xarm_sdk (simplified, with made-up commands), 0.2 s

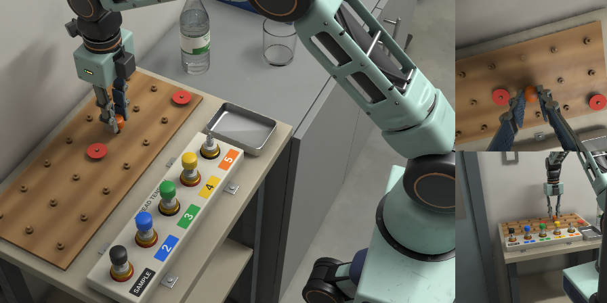R 611 -57 53, 0 -1 -100, -13 -99 1, 24. Camera 115 690 961, 22 -62 -76, -94 -35 1
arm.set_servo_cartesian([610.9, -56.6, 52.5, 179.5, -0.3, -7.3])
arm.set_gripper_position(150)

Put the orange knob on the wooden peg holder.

arm.set_servo_cartesian([612.7, -57.0, 51.0, 179.5, -0.3, -7.3])
arm.set_gripper_position(115)
